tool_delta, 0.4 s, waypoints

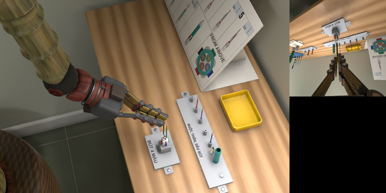R 3 962 546, 81 58 -9, 11 0 99, 1. Base. Camera 1127, -3 84 54, 100 3 0

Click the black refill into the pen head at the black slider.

R502499504500500500499 B500500500
